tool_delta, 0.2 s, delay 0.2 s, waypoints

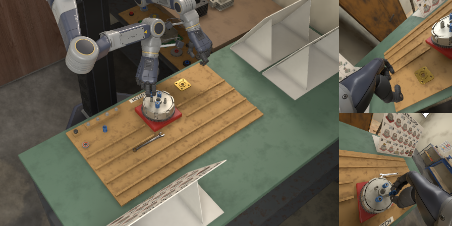R -25 1169 1095, 0 100 0, -13 0 -99, 8, tips 15 34 124, 24 57 125, 6 57 125, -10 43 56, -22 42 51. L 155 1201 1298, 2 100 -2, -61 3 79, 22, tips 17 -21 106, 17 -73 107, 6 -43 74, -10 -40 66, -21 -39 60. Base. Camera 1303, 3 76 65, 100 -3 0

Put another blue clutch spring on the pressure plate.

R500499511495500500492t502512496i499493498m501495498r500499500l501500500 L500499500500500498501t499500500i500500500m500500499r500500499l501500500 B501500500
